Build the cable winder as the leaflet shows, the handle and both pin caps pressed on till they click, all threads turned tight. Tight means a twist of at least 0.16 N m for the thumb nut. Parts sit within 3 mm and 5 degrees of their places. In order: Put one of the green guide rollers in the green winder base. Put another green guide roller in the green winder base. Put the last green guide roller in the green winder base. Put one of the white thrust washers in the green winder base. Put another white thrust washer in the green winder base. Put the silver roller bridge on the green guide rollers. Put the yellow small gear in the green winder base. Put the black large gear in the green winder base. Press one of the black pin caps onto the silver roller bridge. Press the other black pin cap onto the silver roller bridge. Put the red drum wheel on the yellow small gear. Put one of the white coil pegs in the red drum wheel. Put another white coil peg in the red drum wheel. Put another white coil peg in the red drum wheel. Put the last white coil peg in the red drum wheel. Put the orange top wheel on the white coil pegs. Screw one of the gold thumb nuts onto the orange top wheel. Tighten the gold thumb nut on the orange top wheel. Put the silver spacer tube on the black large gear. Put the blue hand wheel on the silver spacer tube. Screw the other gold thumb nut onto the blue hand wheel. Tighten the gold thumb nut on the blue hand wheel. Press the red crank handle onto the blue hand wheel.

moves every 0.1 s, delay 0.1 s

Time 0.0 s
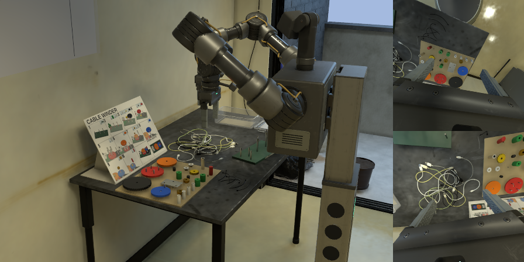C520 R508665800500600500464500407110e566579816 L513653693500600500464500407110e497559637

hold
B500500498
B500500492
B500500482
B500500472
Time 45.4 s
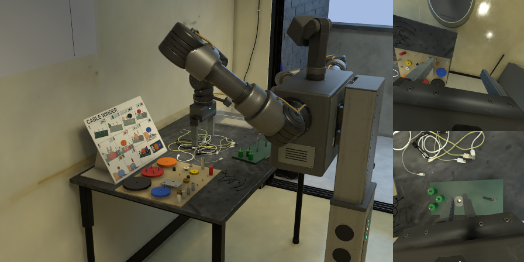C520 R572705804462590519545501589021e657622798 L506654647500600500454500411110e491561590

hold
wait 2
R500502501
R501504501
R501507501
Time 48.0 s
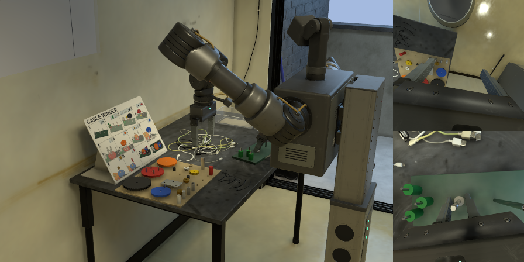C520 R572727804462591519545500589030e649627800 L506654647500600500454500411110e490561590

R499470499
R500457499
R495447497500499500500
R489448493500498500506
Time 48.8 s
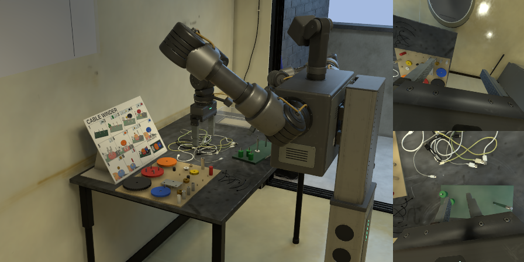C520 R558703795461590517539500592036e640621802 L507653647500600500454500411110e490561590

R446504468500493500500e433494507
R447504467500493500500
R447505467500493500500
R447506467500493500500
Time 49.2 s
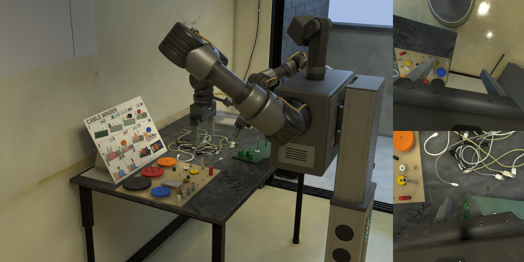C520 R537705782460591513530500595036e614619803 L507653647500600500454500411110e490561591

R446508467500493500500
R447508468500493500500
R448509468500493501500e444504482
R448509468500493501500
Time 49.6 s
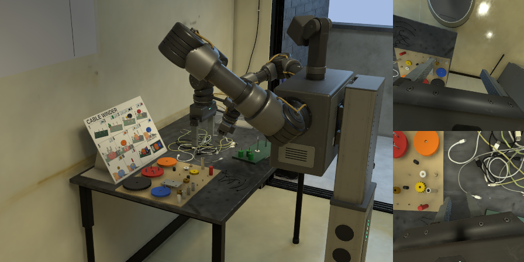C520 R519708771459591510522500597036e596621799 L506654647500600500454500411110e490561591

R448510468500493500500
R449511469500493500500
R450514469500494500500
R454518472500494501500
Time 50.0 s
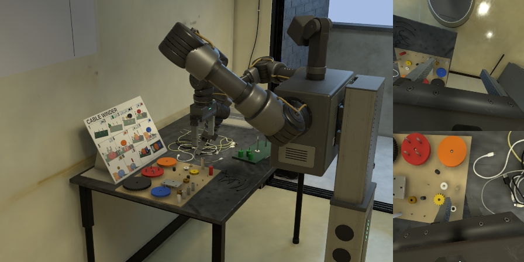C520 R499712758459591506513500599036e575624790 L506654647500600500454500411110e490561591

R465521478500495501500
R478521487
R491518495500498500500
R498512499
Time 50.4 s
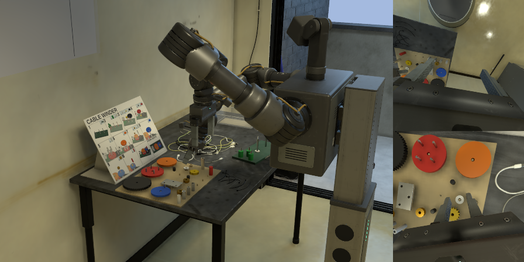C520 R486721750458591503507500600036e562631780 L506654647500600500454500411110e490561591

R501506501
hold
hold
R500500500
hold
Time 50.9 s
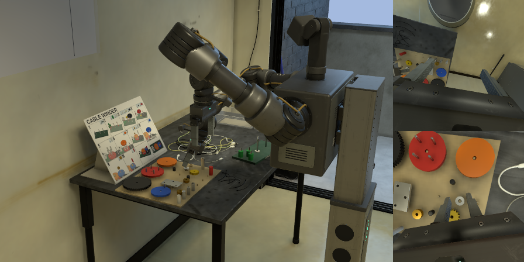C520 R486722750458591503507500600036e562632779 L506654647500600500454500411110e490561590

hold
R501503500
R502507500500501501500
R502510500
R501510500
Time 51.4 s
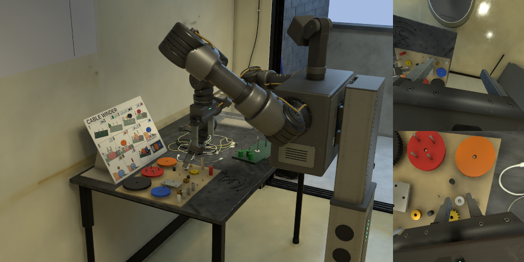C520 R487724750458590503508500600036e563634780 L506654647500600500454500411110e490561590

R500507500
hold
R500501500
hold
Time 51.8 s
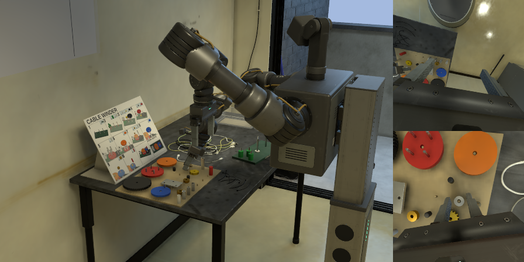C520 R487726751457590503508500600036e563635779 L506654647500600500454500411110e490561590

R500500500500500500464
hold
hold
hold
hold
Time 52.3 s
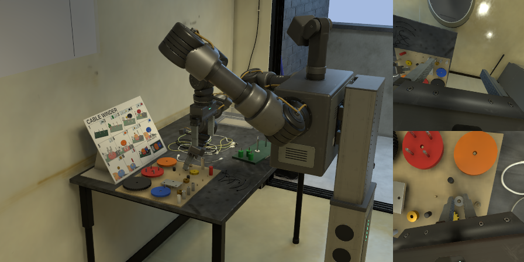C520 R487726750457590503508500600021e563635779 L506654647500600500454500411110e490561590

hold
R500497500
R500491500
R504483503
R511476507500499500500e510481511
R522474514e521479519
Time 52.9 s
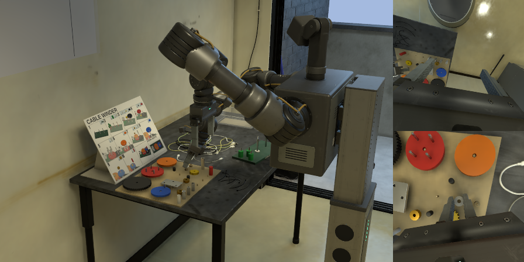C520 R487722751457590503508500600021e564631781 L506654647500600500454500411110e490561590

R534476523e533479526
R542480529499499500500
R546482532499498500500
R546483531
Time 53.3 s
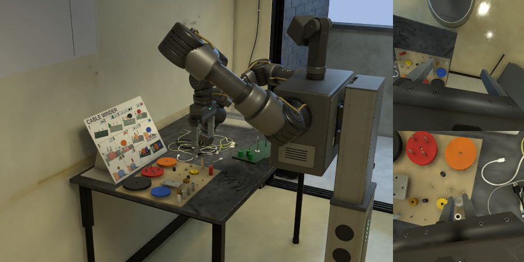C520 R498714759457590503507500600021e575626789 L506654647500600500454500411110e490561591

R547484531500498499500
R546484531500498499500
R547485532500498499500
R547487532500498500500
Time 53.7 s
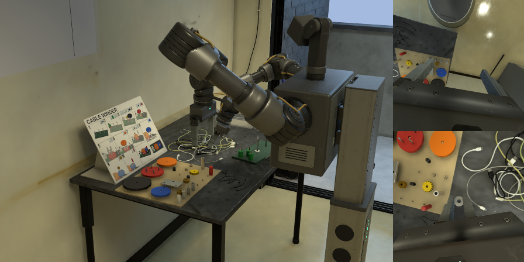C520 R516707771457590501504500600021e596621799 L506654647500600500454500411110e490561590

R547488532500498500500e559491508
R548489532500498500500
R547490532500498500500
R548492533
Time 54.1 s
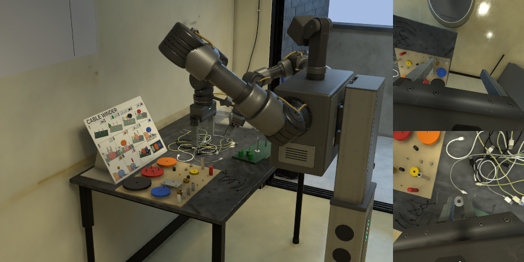C520 R537702786457590500501500600021e625618804 L506654647500600500454500411110e490561590

R547494533500498500500
R547495533500498500500
R548497533500498499500
R549497533500498499500
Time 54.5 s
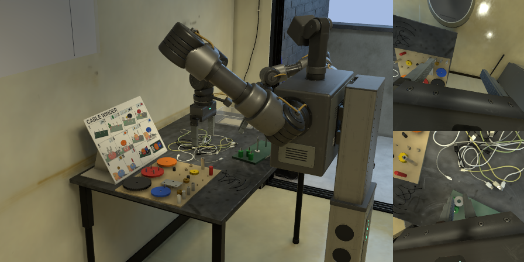C520 R553700797457590499499500600021e642619802 L506654647500600500454500411110e490561590

R548498532
R547498532500499500500
R546499532500499500500
R541502527500498500500
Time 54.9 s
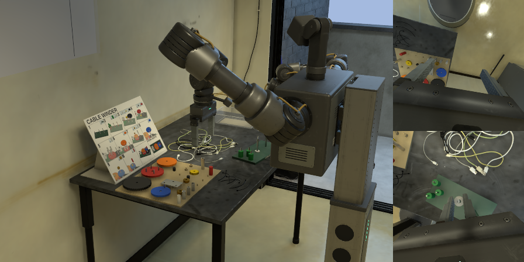C520 R574699811457590498496500600021e662622796 L506653647500600500454500411110e490561590

R530506520
R518510512
R507510505
R502507501
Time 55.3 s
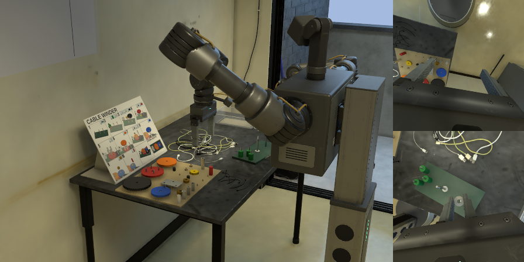C520 R584701819457590497495501600021e667622793 L507653647500600500454500411110e490561590

hold
R500501500
hold
hold
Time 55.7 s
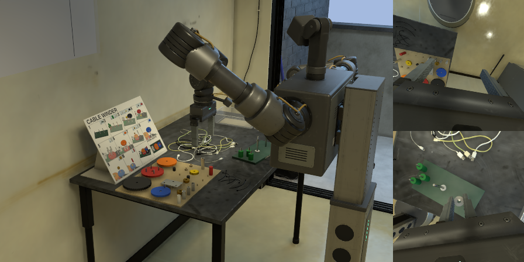C520 R584703819457590497495500600021e667622793 L506653647500600500454500411110e490561590

hold
R498501500
R498503500
R498506500
R499509500
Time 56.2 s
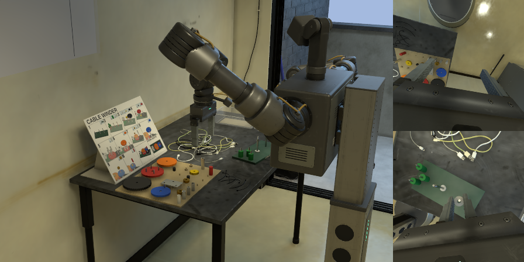C520 R584703819457590497495501600021e666622794 L506653647500600500454500411110e490561591

R500516500
R500523500
R500529500
R500531500
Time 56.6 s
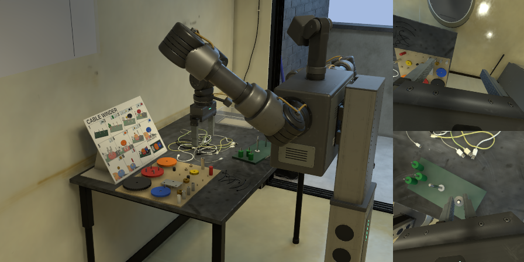C520 R584709819457590497495501600021e664623795 L506653647500600500454500411110e490561591

R500532500
R500531500
R500527500
R500521500
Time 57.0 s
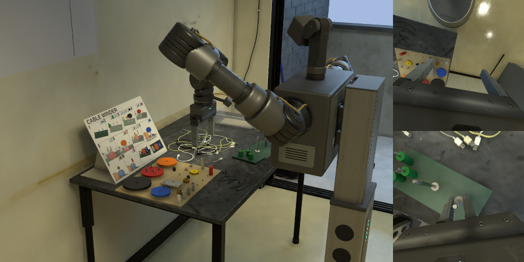C520 R584721819457590497495501600021e660624797 L506653647500600500454500411110e490561590

R500512500
hold
hold
hold
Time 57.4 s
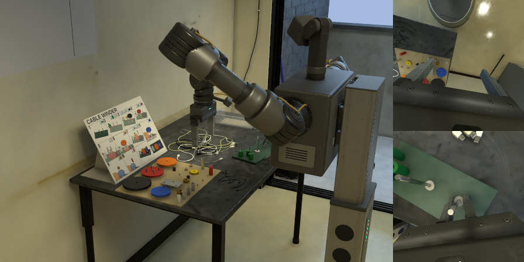C520 R584727819457590498495500600021e657625797 L506653647500600500454500411110e490561590

R500501500500500500510
R500501500500500500509
hold
hold
R500500500
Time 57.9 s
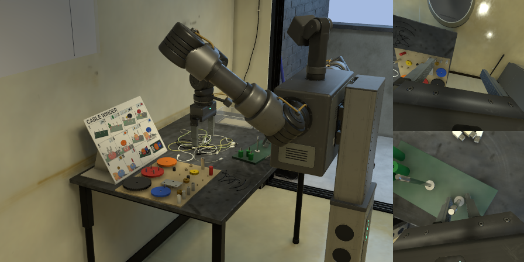C520 R584727819457590498495500600030e657625797 L506654647500600500454500411110e490561591

R500495500
R500487500
R500471500
R499458499
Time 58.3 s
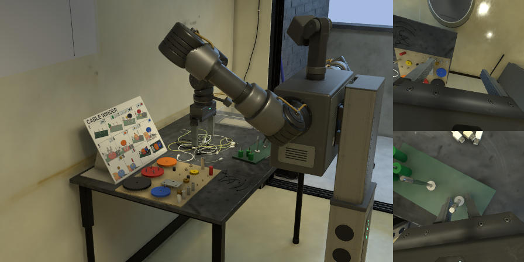C520 R584722819457590498495500600030e660624796 L506654647500600500454500411110e490561591

R498449497
R493448493500501499530
R480460482500503499500
R467476469499504499500
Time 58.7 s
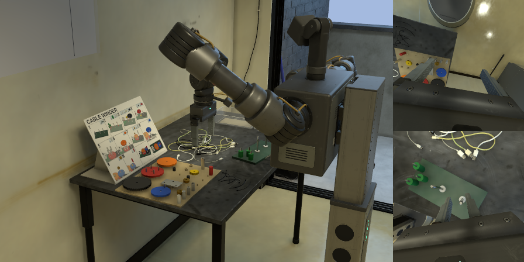C520 R581703816457590499497500600047e665622794 L507653647500600500454500411110e490561591

R458489461499505500500
R456495459500505500500
R455497458500505500500e461495514 Le500500500
R456498458500505500500e453493515
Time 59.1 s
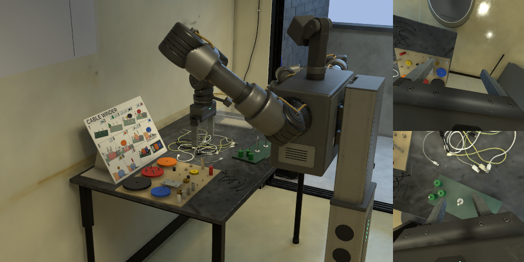C520 R567701803458591501503500600060e657622798 L506654647500600500454500411110e490561591

R456497459500506500500e448491512
R457499458500506500500
R456499458500506500500
R457500459500506500500
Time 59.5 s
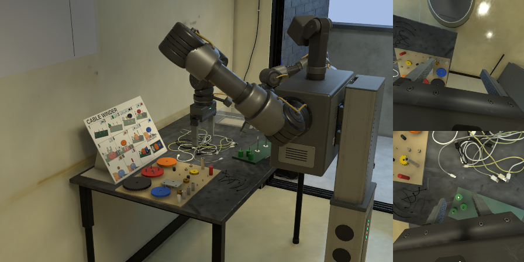C520 R550700786458591505511500599060e637619803 L506653647500600500454500411110e490561591

R456501459499506500500
R457503459499505500500e427495495
R457505458500505500500e426496488
R457505458500506500500e425495482
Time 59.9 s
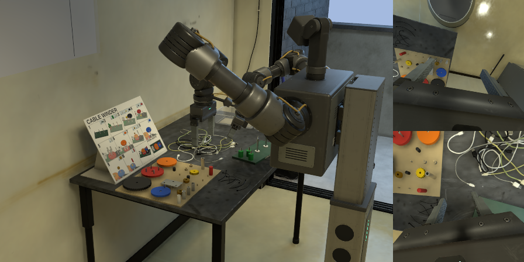C520 R533701770459591507518501598060e611618803 L506653647500600500454500411110e490561591

R457507458500506500500
R457507460500506500500
R457509459500505500500
R458510460500505501500
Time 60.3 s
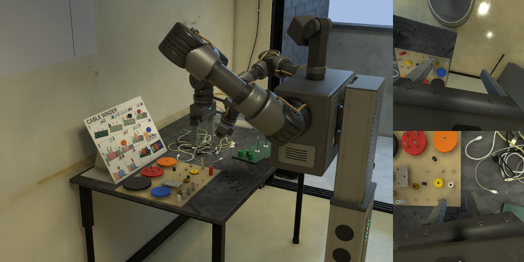C520 R517704754459591510526501597060e582617794 L506654647500600500454500411110e490561591

R459512460500505500500
R458512460500506500500e446506457
R458513460500506500500
R458513459501506501500
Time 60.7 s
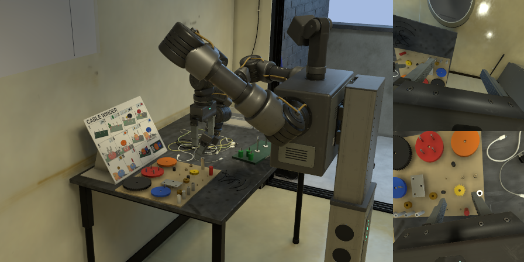C520 R500708738461591513533501594060e560620779 L506653647500600500454500411110e490561591

R458513459501505501500
R458513460500505500500
R460514462500505500500
R462514464500505500500
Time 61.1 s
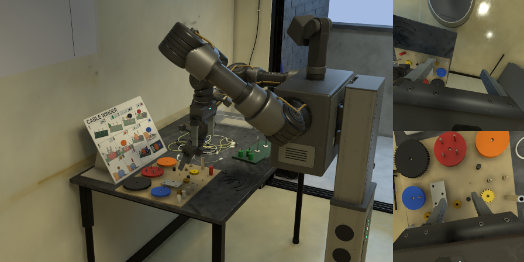C520 R484714722462591516540500592060e544625759 L506654647500600500454500411110e490561591

R470515471500504501500
R480515481500503501500
R490513491
R496510498
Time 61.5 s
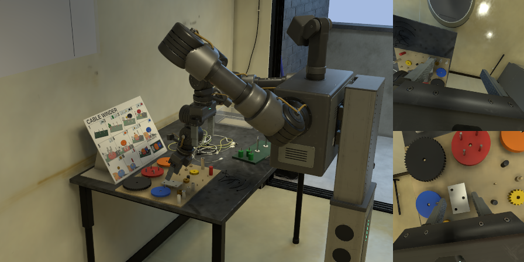C520 R473720711462591519545500589060e536632741 L506654647500600500454500411110e490561591

R500506501
hold
hold
hold
hold
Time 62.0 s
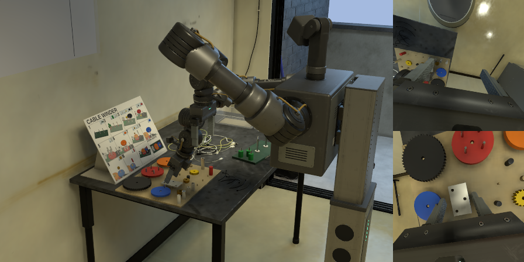C520 R473722712462591519545500589060e536633741 L506654647500600500454500411110e490561591

R500503500
R501507500
R501510500
R501510501
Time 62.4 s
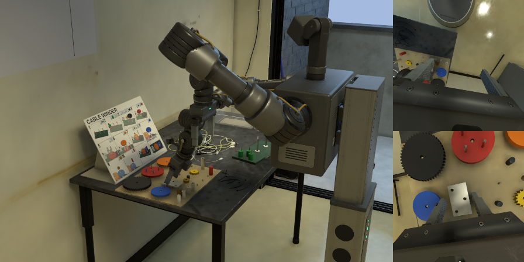C520 R473724712462591519545500590060e536634740 L506654647500600500454500411110e490561591

R501507500
R501504500
R500501500
hold
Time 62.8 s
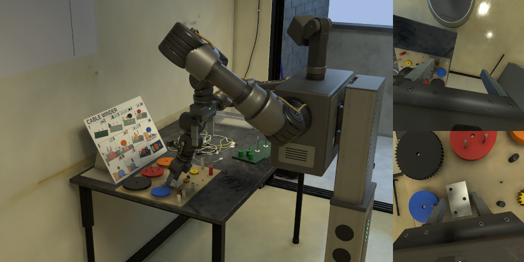C520 R474726712462591518545500589060e536636740 L506654647500600500454500411110e490561591

hold
R500500500500500500460
R500500500500500500460
R500500500500500500460
R500500500500500500460
R500500500500500500490
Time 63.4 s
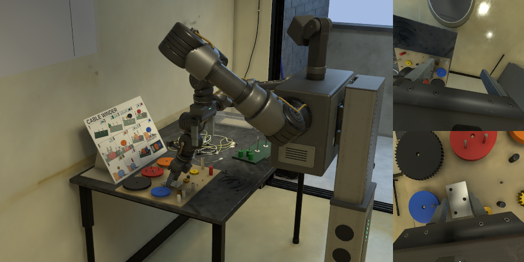C520 R474726712462591519545500589047e536636740 L506654647500600500454500411110e490561591

R500500500500500500490
R500499500500500500490
R500494500
R502487501
R508478507500501500500
R516473513500502500500e505478519
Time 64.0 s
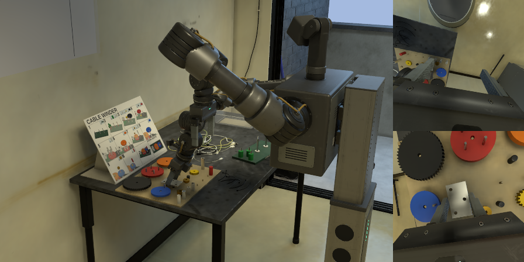C520 R474723712462591519545500589047e536633742 L506654647500600500454500411110e490561591

R528474524500502500500
R538478532500502499500
R543482538500502499500
R544483538500503500500e525478542
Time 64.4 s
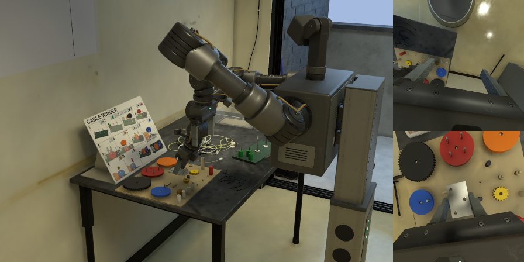C520 R483714720462590520547500588047e540627752 L506654647500600500454500411110e490561591

R545484539500503500500e526473540
R546485539500503499500e529474538
R547487539500503499500
R547490539500503499500
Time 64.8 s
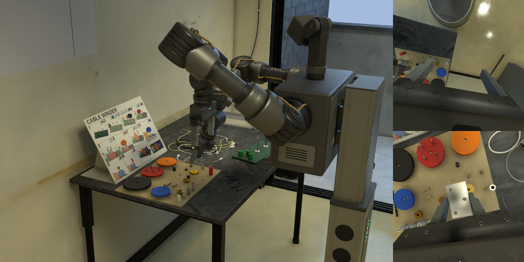C520 R500708735463590521550501587047e551618769 L506654647500600500454500411110e490561591

R547493539500503499500
R547495540500503499500
R547498539500503500500
R547500540500503500500e554499534
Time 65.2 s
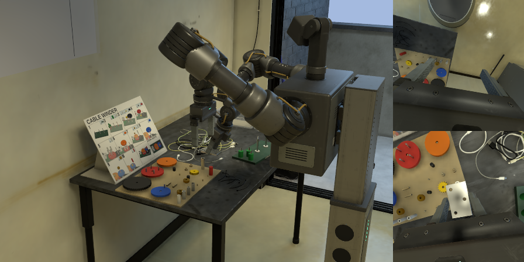C520 R517705750464591522553500585047e566615784 L506654647500600500454500411110e490561590

R546503539500503500500
R546505539500503500500
R547508539500503499500
R546508538500503499500
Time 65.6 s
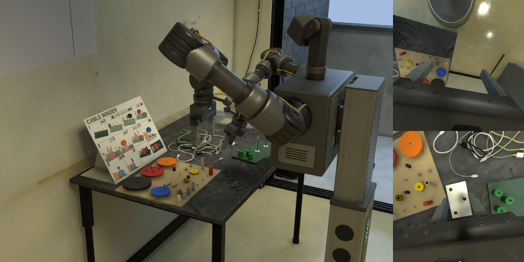C520 R535706766465591524556501583047e588616796 L506654647500600500454500411110e490561590

R544509538500503500500
R542509536500503500500
R534511528
R524512519500502500500
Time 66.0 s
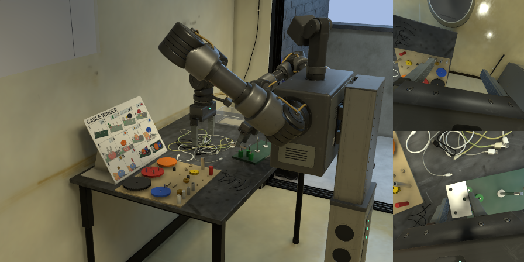C520 R552709781466591525560500580047e616621803 L506654647500600500454500411110e490561590

R512512510
R504509504
R500506500
hold
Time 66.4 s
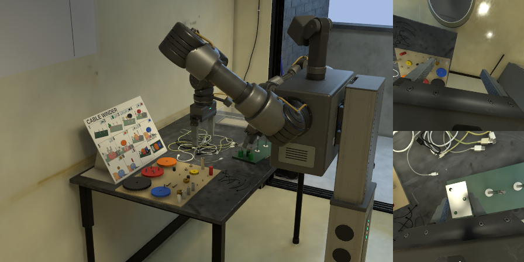C520 R559714786467591525561500579047e626624803 L506654647500600500454500411110e490561590

hold
hold
R500499500
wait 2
R500501499
R500502499500499500500
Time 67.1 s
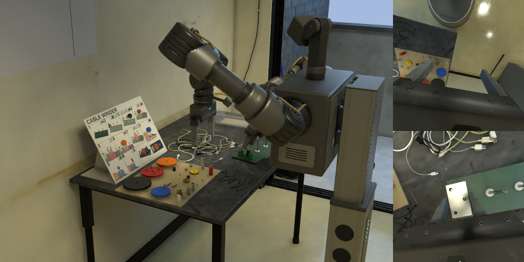C520 R559714786467591525561500579047e626624803 L506654647500600500454500411110e490561591

R500505499
R500507500
R500510500
R501511500
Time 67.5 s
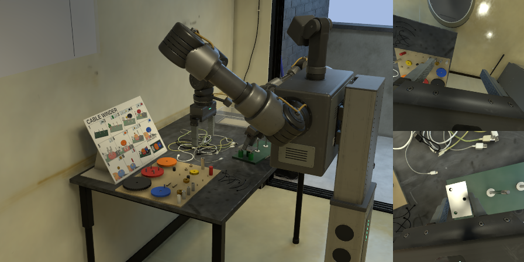C520 R559716786466591525560500580047e626625803 L506654647500600500454500411110e490561590

R501508500
hold
R500500500
hold
